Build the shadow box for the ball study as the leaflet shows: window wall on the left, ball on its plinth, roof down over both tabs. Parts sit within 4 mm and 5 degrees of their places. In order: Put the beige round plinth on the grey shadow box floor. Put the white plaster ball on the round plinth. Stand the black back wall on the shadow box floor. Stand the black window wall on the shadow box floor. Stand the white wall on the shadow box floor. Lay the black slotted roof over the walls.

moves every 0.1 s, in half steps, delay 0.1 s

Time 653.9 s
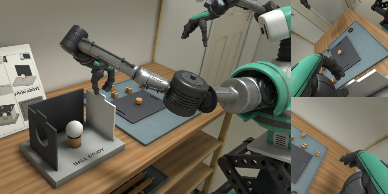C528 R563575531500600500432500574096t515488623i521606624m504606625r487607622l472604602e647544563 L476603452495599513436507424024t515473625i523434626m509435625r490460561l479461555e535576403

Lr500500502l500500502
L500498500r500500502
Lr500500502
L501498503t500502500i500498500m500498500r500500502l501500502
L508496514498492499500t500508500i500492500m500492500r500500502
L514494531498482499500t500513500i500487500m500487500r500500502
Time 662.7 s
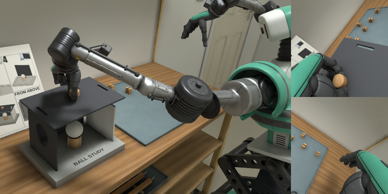C528 R562575531500600500432500574096t515488623i521606624m504606625r487607622l472604602e647544563 L458601432509600505530502405018t515471624i524436625m506438624r490457556l478458551e537578399

L499504496
L496500492
L495498492t504479493m500506498
L496500494497500503500
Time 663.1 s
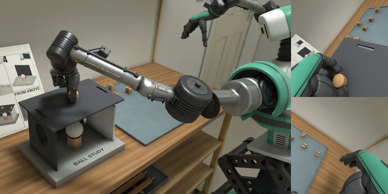C528 R562575531500600500432500574096t515488623i521606624m504606625r487607622l472604602e647544563 L458602430509600505530502405018t515471624i524436625m506438624r490457556l478458551e537578400

L501506498494500504500
L502510501494500504500
L501510503
L503508503
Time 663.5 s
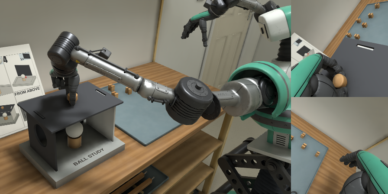C528 R562575531500600500432500574096t515488623i521606624m504606625r487607622l472604602e647544563 L457604430506600501530500405018t515470624i524436625m506438625r490457556l478458551e537579399

L503508503i497514495
L503508503
L503508503
L504504501
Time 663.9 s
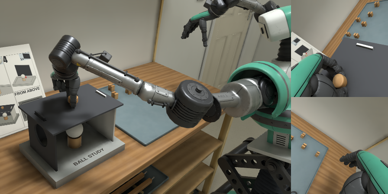C528 R563575531500600500432500574096t515488623i521606624m504606625r487607622l472604602e647544563 L458607431506600501530499405018t515471624i524436625m506438624r490457556l478458551e538581398

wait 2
Lt503483495i498511497m500505499
Lt501493499i499504499m500502500
L500498500t500501500i500499500m500499500
L500492500t500501500i500499500
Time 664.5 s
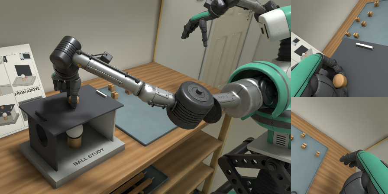C528 R563575531500600500432500574096t515488623i521606624m504606625r487607622l472604602e647544563 L458607431506600501530500405019t515471624i524436625m506438625r490457556l478458551e538581397

L500474500t500502500i500498500m500498500
L504450501t500502500i500498500m500497500
L513424505t500505500i500495500m500493500r500500501l500501501
L526410505t500510500i499489500m500487500r500500503l500502503
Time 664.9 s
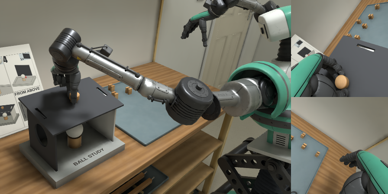C528 R562575531500600500432500574096t515488623i521606624m504606625r487607622l472604602e647544563 L458600431506600502530500405026t515475625i524432625m506435625r490457556l478458551e537578399

L546412508t500510500i499489500m501487501r500501504l501502505
L560426511i500493500m501492500r500502507l501501503
L558446510i500498500l501502503
L546462508r500500503l501502503
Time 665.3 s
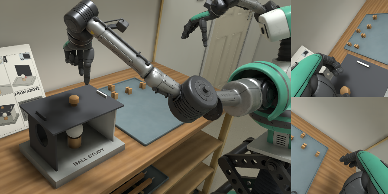C528 R563575531500600500432500574096t515488623i521606624m504606625r487607622l472604602e647544563 L468583433505600501530500405048t515484624i524422625m506422625r490459562l478460555e539577397

L526480505r500500502
Lr500500502
Ll500500501
L500500500r500501501
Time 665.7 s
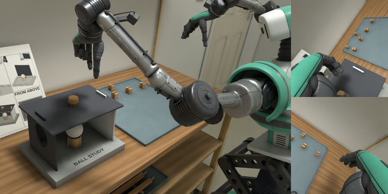C528 R563575531500600500432500574096t515488623i521606624m504606625r487607622l472604602e647544563 L473579434506600501530500405048t515485624i524422626m507422625r490459565l479462558e540579395

Ll500499501
hold
Ll500499501
hold
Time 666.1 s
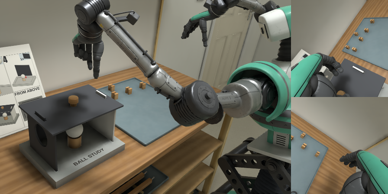C528 R563575531500600500432500574096t515488623i521606624m504606625r487607622l472604602e647544563 L473579434506600501530499405048t515485624i524422626m507422625r490460566l479461559e540578395

hold
hold
hold
hold
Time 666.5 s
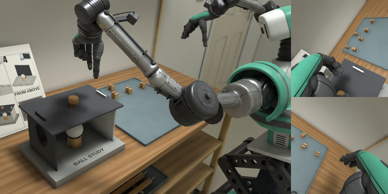C528 R563575531500600500432500574096t515488623i521606624m504606625r487607622l472604602e647544563 L472579434506600501530499405048t515485624i524422626m507422625r490460566l479461559e540578395

done
